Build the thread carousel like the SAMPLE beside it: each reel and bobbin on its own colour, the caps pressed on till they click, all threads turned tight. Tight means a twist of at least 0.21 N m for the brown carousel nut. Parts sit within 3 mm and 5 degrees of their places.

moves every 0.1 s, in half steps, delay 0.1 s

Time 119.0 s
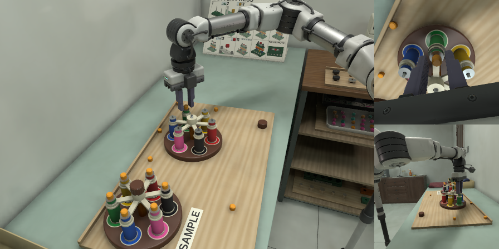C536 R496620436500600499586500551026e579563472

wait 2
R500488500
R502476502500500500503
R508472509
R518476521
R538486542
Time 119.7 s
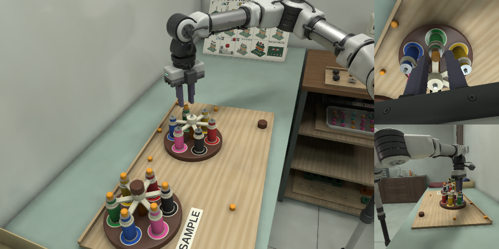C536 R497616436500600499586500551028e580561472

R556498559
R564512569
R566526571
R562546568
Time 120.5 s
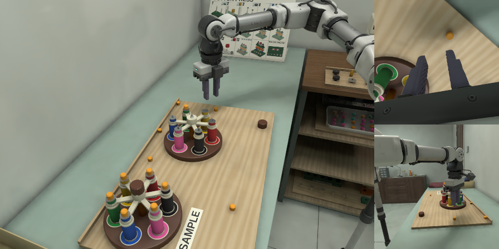C536 R519627461500600499586501551029e607567483

R513530514
R503514504
hold
hold
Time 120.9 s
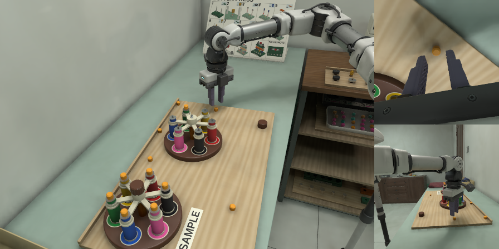C536 R523635465500600499586501551029e611571484

R500500500
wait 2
R500506500
R500512500
R498524500
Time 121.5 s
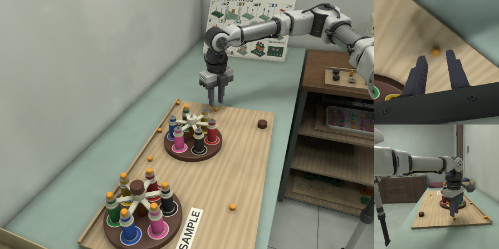C536 R523636465500600499586500551029e611571484

R498534500
R500530500
R500518500
hold
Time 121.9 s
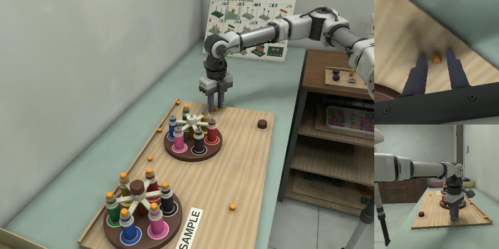C536 R522641465500600499586500551029e611574484

hold
R500500500500500500471
hold
hold
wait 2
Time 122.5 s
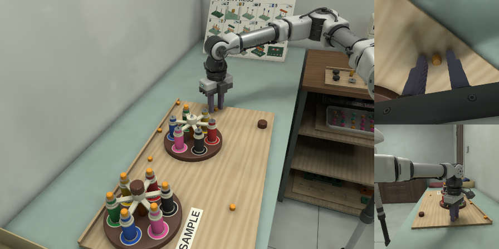C536 R522642465500600499586500551023e611574484

hold
hold
hold
R500482500
R500462498
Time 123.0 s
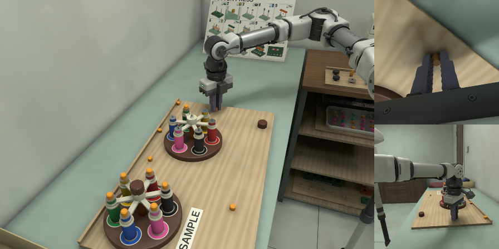C536 R522642465500600499586500551013e611574484

R495432485
R487410466500500498500
R479404445
R474416430
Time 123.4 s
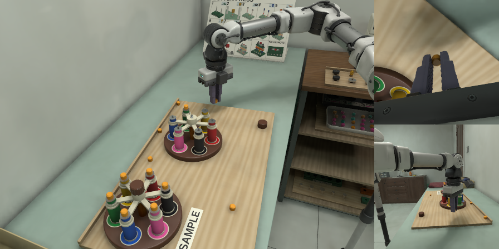C536 R521629461500600499586500551013e609568483

R470436414
R466458405
R466480407
R470498418
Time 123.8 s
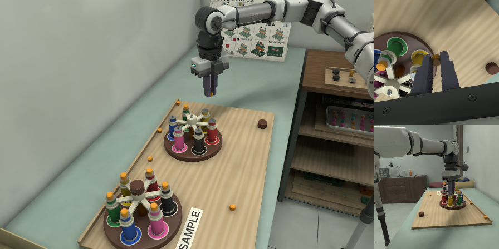C536 R515615444501600499586500551013e598560479

R482506446
R491508475
R497506493
hold
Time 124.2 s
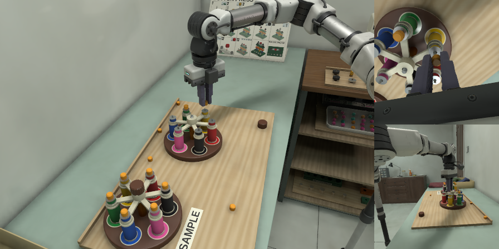C536 R511615432501600499586499551013e590559476

hold
hold
R498504502
R498510502500500502500
R498516500
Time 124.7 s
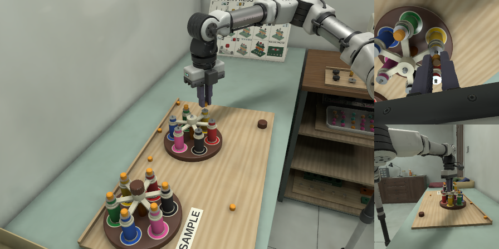C536 R511616432501600499586500551013e590559476

R500518500
R500516500
R500510500500500500513
R500506500
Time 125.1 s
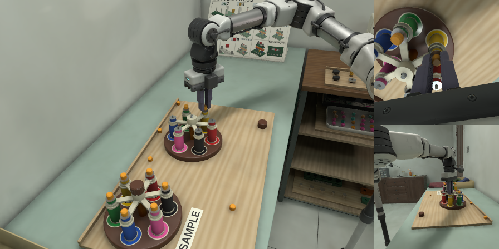C536 R511619432500600499586500551013e590561476

hold
hold
hold
hold
R500484500
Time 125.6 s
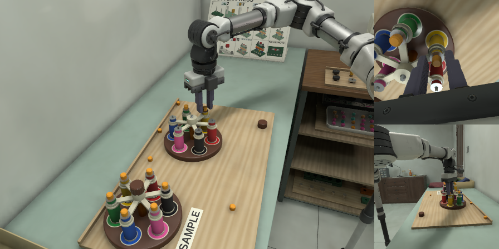C536 R511620432500600499586500551026e590561476

R498470498500500500503
R488462490
R474466479
R448480463
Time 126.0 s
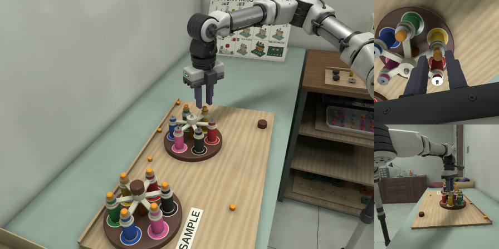C536 R510615431500600499586500551026e589559475

R425492449
R413500439
R413502437
R413510437
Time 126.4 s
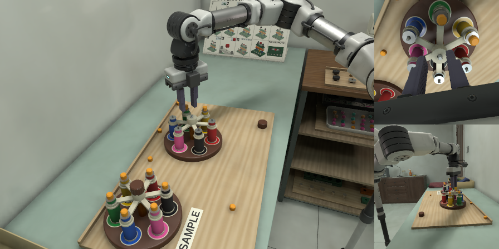C536 R496612422501600499586500551029e574558467

R413524439
R420546444
R430564450
R442578460
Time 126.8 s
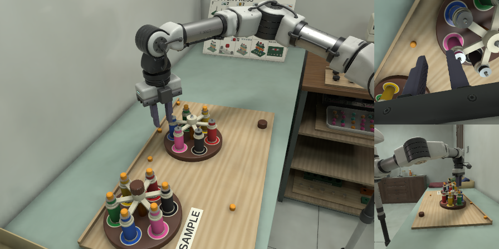C536 R479617409501600499586499551029e557561453

R453580468
R472562483
R489538494498500502500
R498516500
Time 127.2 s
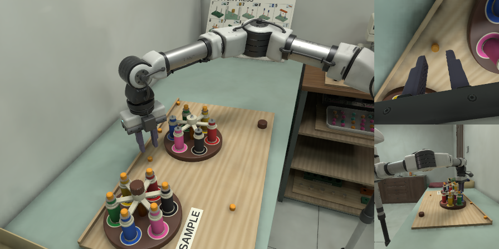C536 R469633402501600500586499551029e548570445

R500508502
hold
hold
hold
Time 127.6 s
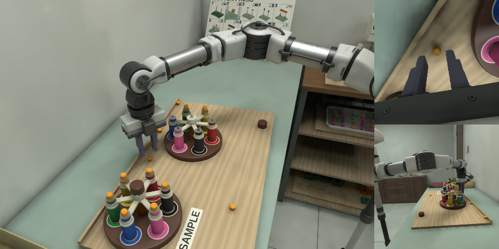C536 R469635402501600499586500551029e548571445

R500506498
R500512498
R502526500
R502536502
